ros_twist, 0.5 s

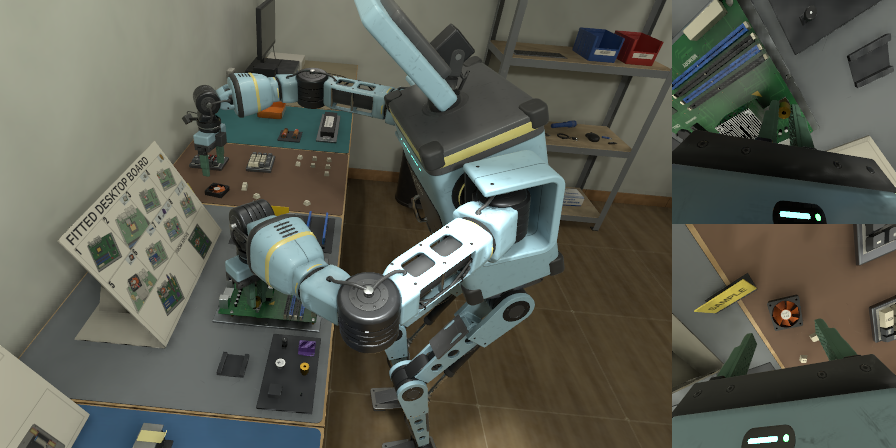R 652 -378 98, 0 0 -100, -40 -92 1, 82. L 519 174 60, 0 0 -100, 82 57 0, 15. Base. Camera 492 896 764, -15 -81 -57, -99 14 7

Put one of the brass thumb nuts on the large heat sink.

right_twist: {linear: {x: 0.000, y: 0.000, z: 0.000}, angular: {x: 0.00, y: 0.00, z: 0.00}}
right_gripper: {position: 0.082}
left_twist: {linear: {x: 0.000, y: 0.000, z: 0.000}, angular: {x: -0.02, y: 0.01, z: -1.99}}
left_gripper: {position: 0.000}
cmd_vel: {linear: {x: 0.000, y: 0.000}, angular: {z: 0.000}}
